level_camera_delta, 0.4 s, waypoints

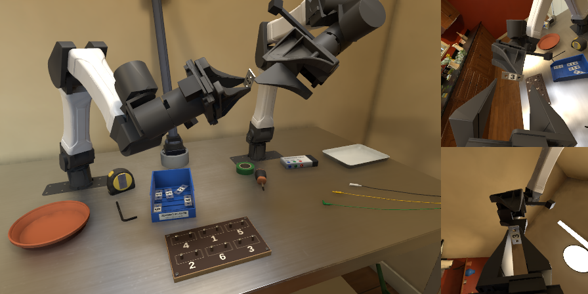R 41 79 494, 88 -38 27, -47 -70 54, 19. L 83 47 513, -74 46 -49, -9 66 74, 66. Camera 407, 0 38 93, 100 0 0

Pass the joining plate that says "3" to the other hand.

R500500500500500500497 L477517479504499504500
